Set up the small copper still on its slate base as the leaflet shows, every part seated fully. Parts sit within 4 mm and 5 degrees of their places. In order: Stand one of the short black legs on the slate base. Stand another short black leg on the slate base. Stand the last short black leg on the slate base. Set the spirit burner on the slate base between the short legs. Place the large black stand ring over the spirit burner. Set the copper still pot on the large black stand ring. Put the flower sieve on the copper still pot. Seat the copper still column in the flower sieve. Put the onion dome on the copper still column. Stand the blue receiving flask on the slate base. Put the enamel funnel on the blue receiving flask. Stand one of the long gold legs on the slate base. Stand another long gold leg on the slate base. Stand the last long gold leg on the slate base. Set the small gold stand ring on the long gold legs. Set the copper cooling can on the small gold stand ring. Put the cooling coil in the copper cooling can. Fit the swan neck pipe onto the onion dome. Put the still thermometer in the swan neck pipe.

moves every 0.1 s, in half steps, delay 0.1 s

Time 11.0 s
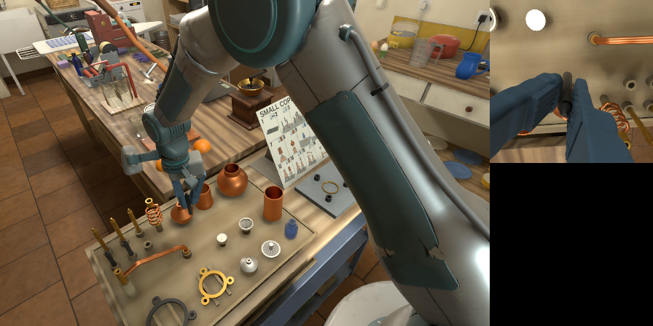C541 R462647373500600500405500468011e512516323

R609480536500498498500
R607484538
R605488540500498498500
R605490542
R604492545
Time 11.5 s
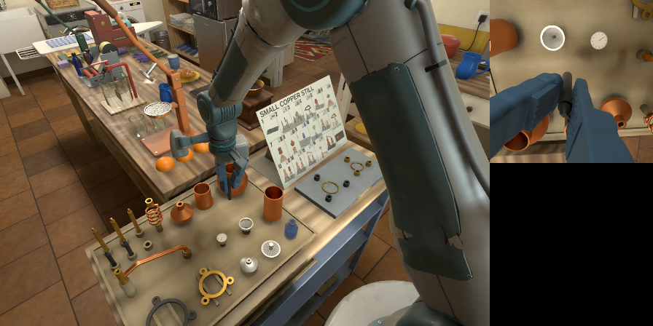C541 R489643383500600500406500466011e527511327

R602494547502498498500
R600496551
R601500553500498498500
R599502555500498498500
R597506555
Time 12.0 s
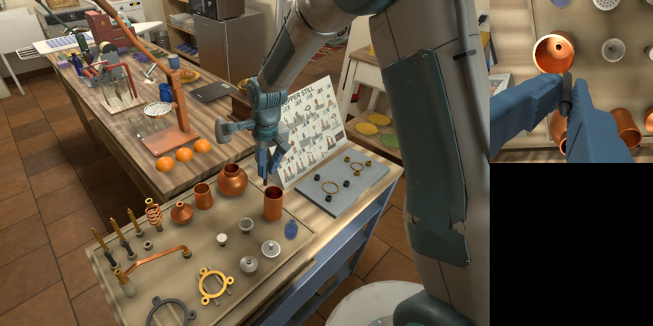C541 R515643396500600499406500465011e539512334

R593508558502498498500
R591512560
R590516562502498500500
R588522565
R586528565
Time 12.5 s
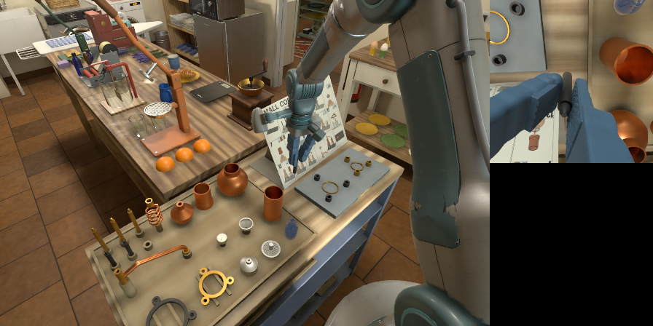C541 R538647412500600499407500463010e550518344

R582536563502498498500
R575548560
R567556555
R549560543
R531560529502498500500
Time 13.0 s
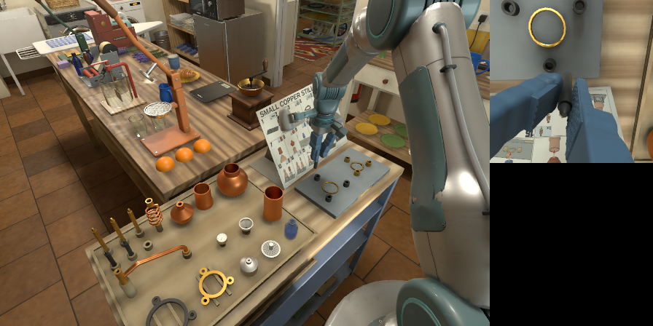C541 R558659428500600499407500463010e559533357

R514548515
R504534504
R502514498
hold
R500496498
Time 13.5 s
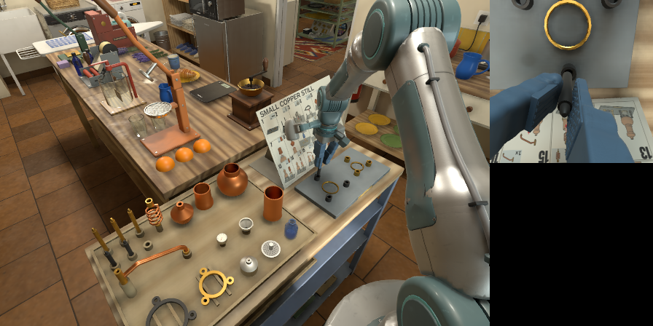C541 R561668431500600500408500462010e560539361

hold
hold
hold
R500496496
R497496494
hold
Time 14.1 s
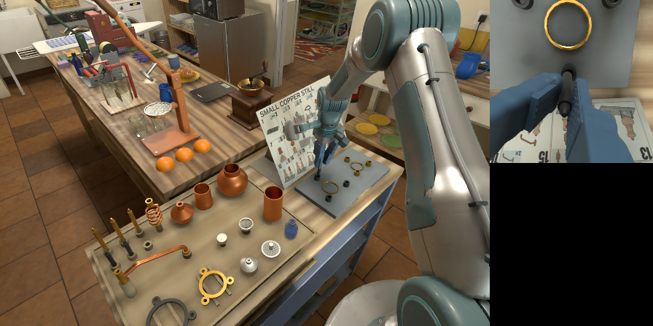C541 R561668431500600500408500462010e560539361

hold
hold
R500502498
R500508498
R500514498
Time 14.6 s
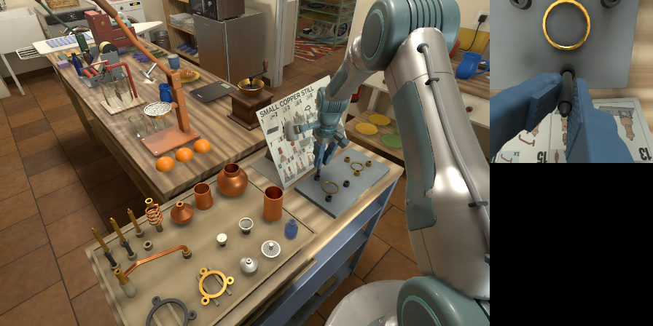C541 R560670431500600499408500462010e559540361

R500514498
R500514498
R500516496
R500516496
R500512496
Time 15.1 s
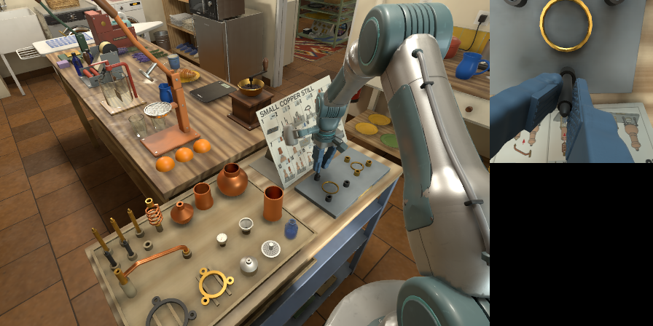C541 R560674431500600500408500462010e559543363

R502506498
hold
hold
R500500498500500500515
hold
hold
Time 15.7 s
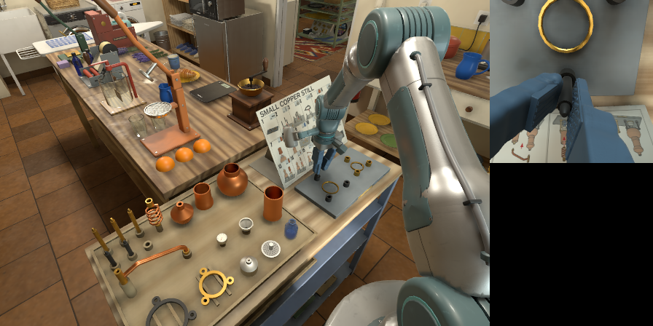C541 R560675431500600499408500462016e559544363

hold
R502496496
hold
R500494496
R496492496
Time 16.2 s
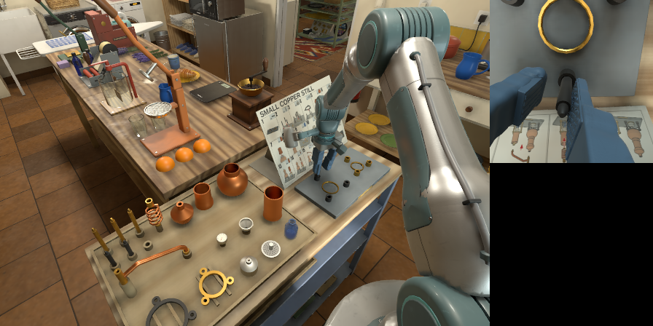C541 R560675431500600499408500462026e559543363

R496482496
R498464496
R500444496
R497430494
R480428486
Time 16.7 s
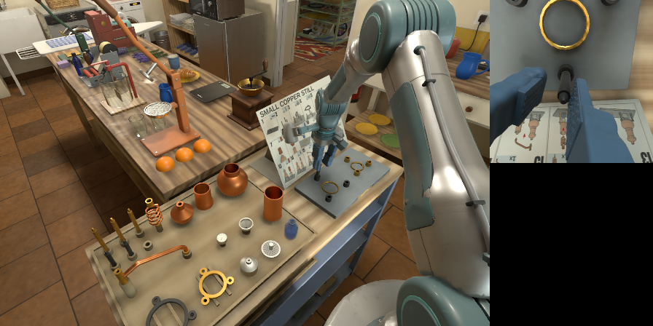C541 R560668431500600500408500462026e559537360

R455434475
R427446462
R410458454
R404468449
R401476447
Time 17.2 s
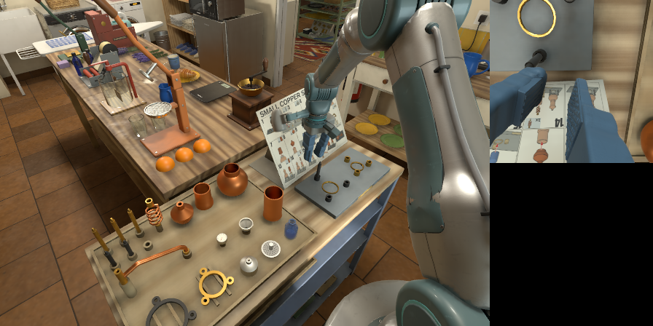C541 R544654423501600500408501462026e550525351

R399480447
R399484447
R399486445
R399486445
R399488445
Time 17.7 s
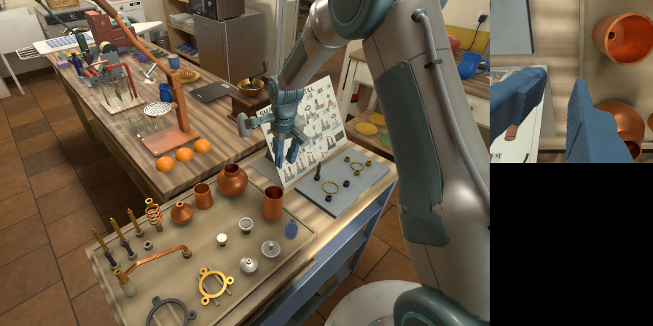C541 R518650410501600500408501462026e537520342

R399490447
R397492447
R397494447
R397496445
R399496445
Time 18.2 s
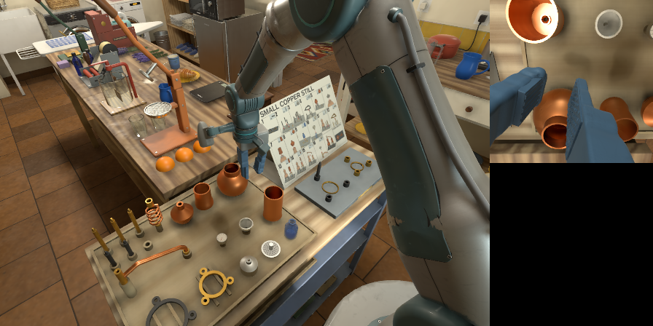C541 R492649397501600500408501462026e524519335

R399498445
R399500445
R397500447
R397500447
R399504447
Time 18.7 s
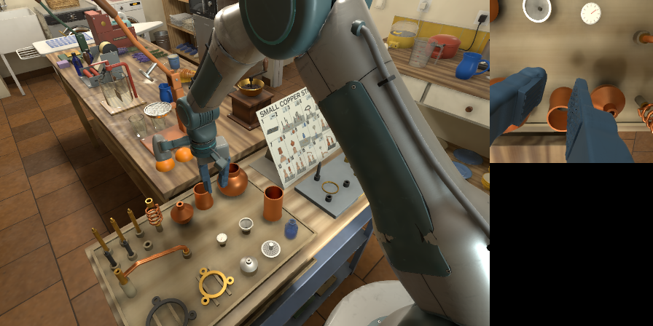C541 R466649384501600500408501462026e510521329

R399506447
R399508447
R399508447
R401510447
R400514449
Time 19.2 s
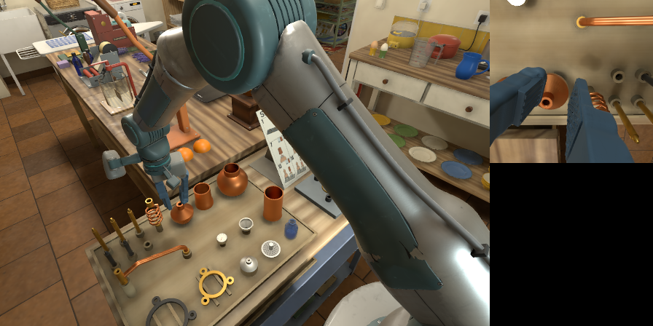C541 R440651371501600500408501462026e496529322

R402520449
R404524451
R414528453
R429532462
R451532473
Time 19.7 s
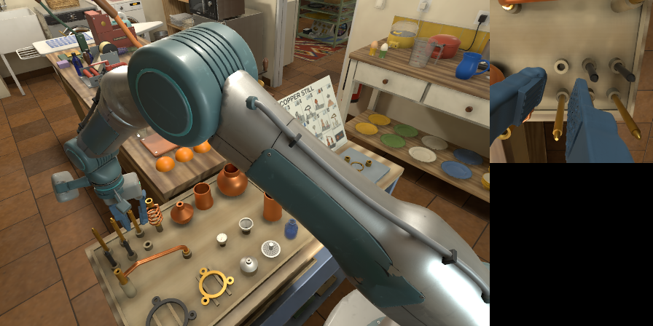C541 R415658359501600500408501462026e482542317

R474530487
R491520495
R500508498
hold
hold
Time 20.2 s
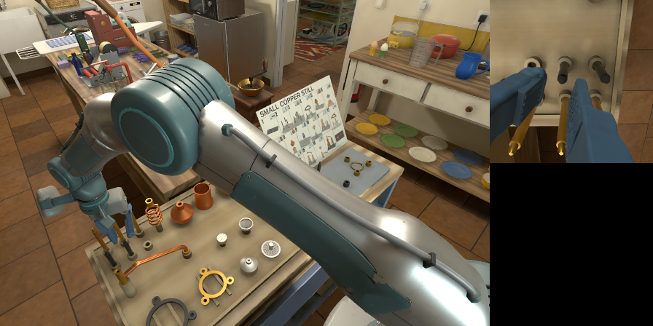C541 R410663356501600500408501462026e479546317

hold
hold
hold
R506498503
hold
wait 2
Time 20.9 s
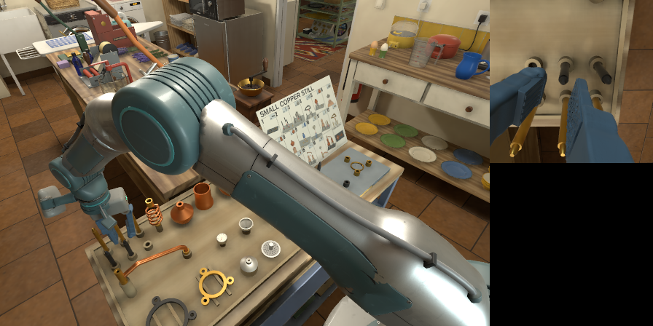C541 R410664356500600500408500462026e480546317

R504514500
R504534500
R504552500
R502556500
R504548500
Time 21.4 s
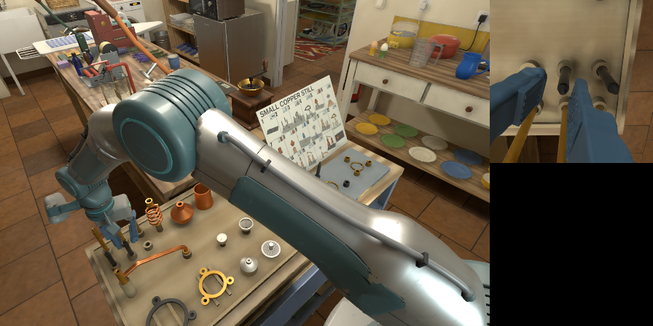C541 R410673356501600500408500462026e477552318

R504532500
R504514502
R506502501
hold
hold
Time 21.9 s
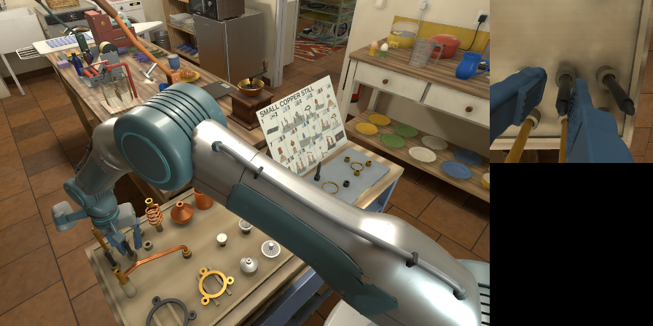C541 R411678356500600500408500462026e476555319

hold
R504498500500500500474
hold
hold
hold
hold
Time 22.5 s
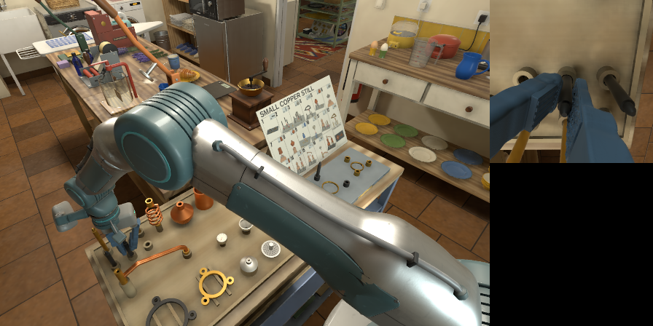C541 R411678356500600500408500462010e476555319

hold
R502492500
R502484500
R502472500
R504462500
R504460500
R502466500
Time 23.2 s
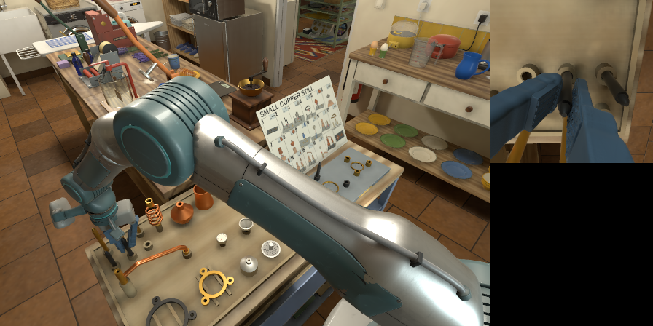C541 R411673356500600500408500462010e478550318

R502476500
R502488500
hold
hold
R508478503
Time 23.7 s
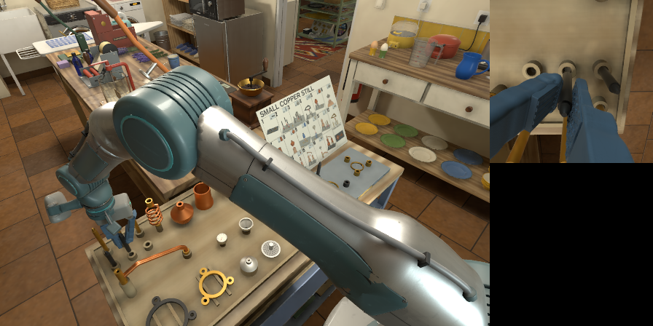C541 R411669356500600500408500462010e478549318

R519458506
R544438515
R571436524
R588440532
R599450537
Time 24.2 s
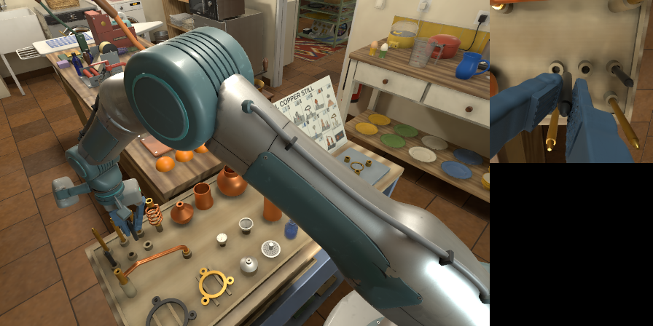C541 R423656361500600500408500462010e488535319

R603458539
R607464538
R607468538
R607472540
R607476540
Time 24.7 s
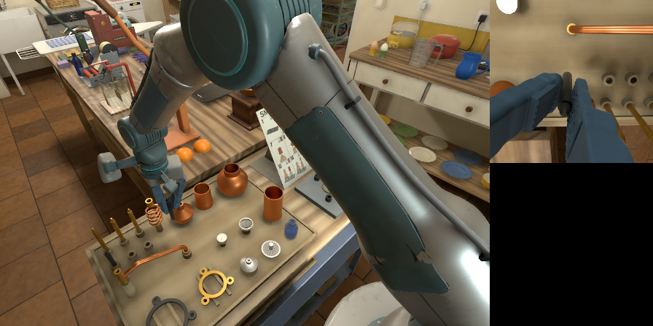C541 R449648371499600500408499462010e504521322

R609480540
R609482538
R609484540
R607484540
R607486540
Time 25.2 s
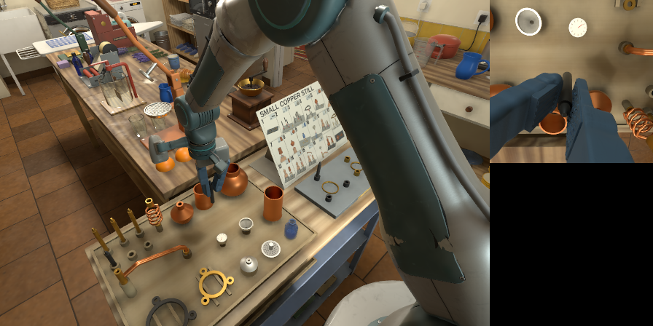C541 R477644381500600499408499462010e519514326

R607488538
R609492538
R609494538
R609496538
R607496540
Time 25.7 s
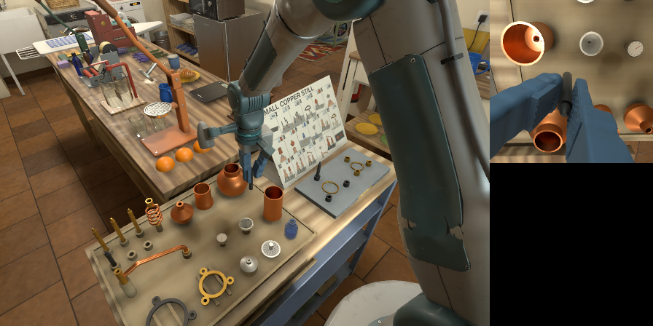C541 R504643392500600499408499462010e533511330

R607498538
R607500538
R607502538
R607504538
R607508538
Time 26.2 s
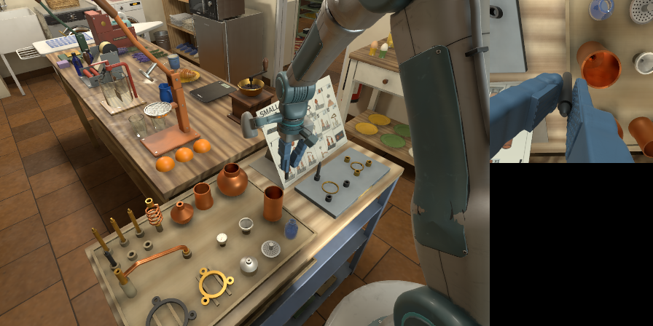C541 R532643402500600499408499461010e546512336

R607510538
R605512538
R605516538
R605522536
R603528537
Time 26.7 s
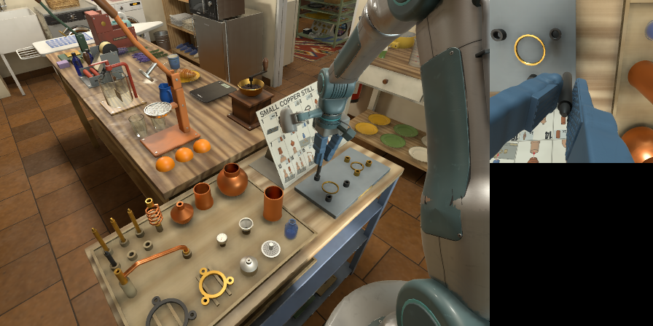C541 R562649413500600499408499461010e559518344

R601534537
R594544534
R586552531
R567558523
R546560515
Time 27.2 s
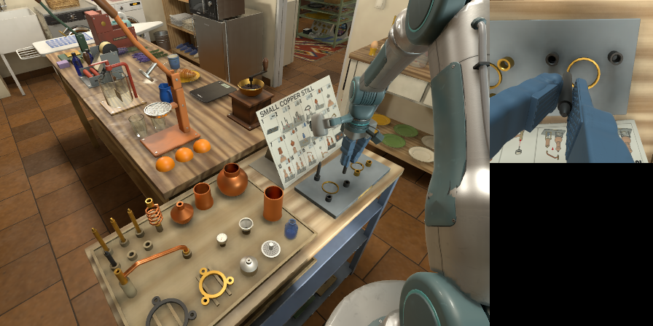C541 R582660421500600499408499462010e571530354

R523550507
R508534503
R502514498
hold
hold
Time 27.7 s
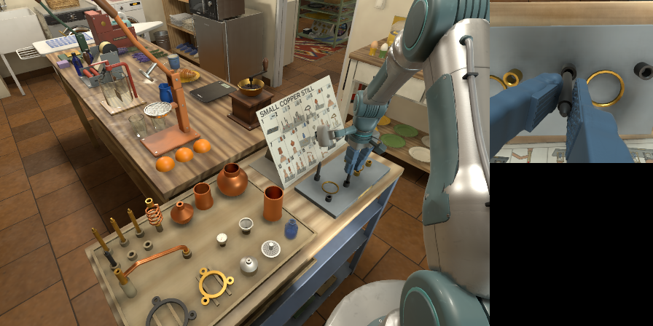C541 R585669422500600499408500462010e573535357

R500498498
hold
R498502498
R498506496
R498512496
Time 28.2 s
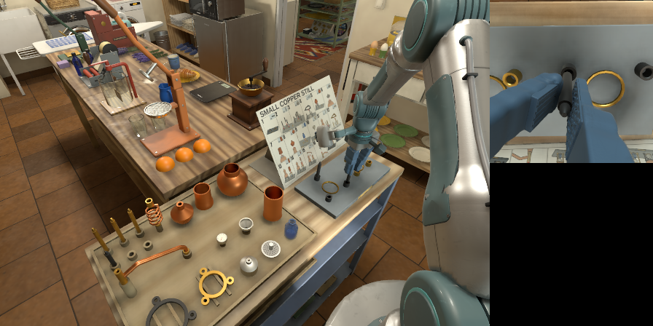C541 R585670422500600499408500462010e573536358

R498514496
R500516498
R500516498
R500516498
R500512498
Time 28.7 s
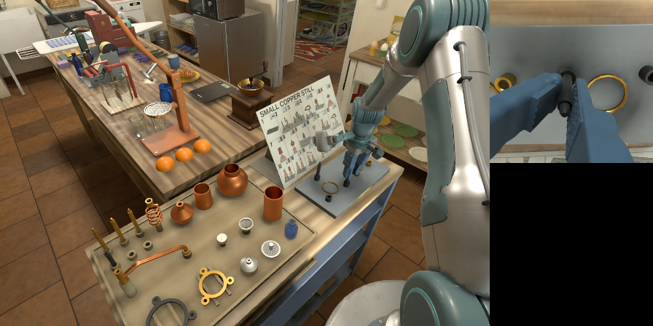C541 R585674422500600499408500462010e573539360

R500506498
hold
hold
R500502498500500500515
hold
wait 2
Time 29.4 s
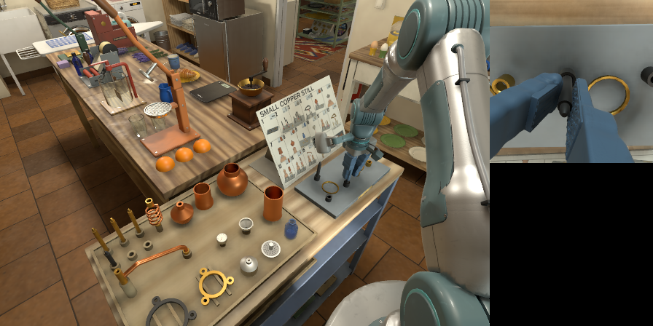C541 R585675422501600499408500462018e573540360

hold
R502496496
R500496496
R498492496
R496480496
